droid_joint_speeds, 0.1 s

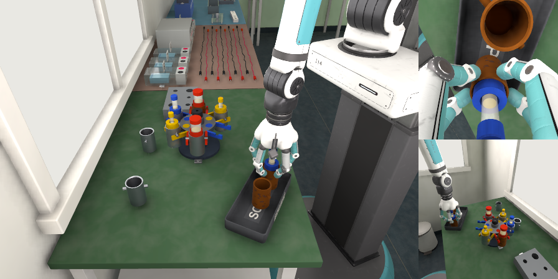R joints -15 30 140 -1 9 105, 370 81 74, 1 0 -100, 1 -100 0, 42, tips 0 -29 146, 28 -8 147, 18 24 147, -17 23 146, -26 -8 146. Torso joints 765. Base. Camera 730 601 615, -27 -76 -59, -94 35 -3

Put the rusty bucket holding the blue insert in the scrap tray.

[0.00, 0.00, 0.00, 0.00, 0.00, 0.00, 0.74, 0.000, 0.000, 0.000, 0.011, -0.003, -0.003, 0.000, 0.000, 0.000, 0.000, 0.000, 0.000, 0.000, 0.000, 0.000, 0.000, 0.000, 0.000, 0.00]
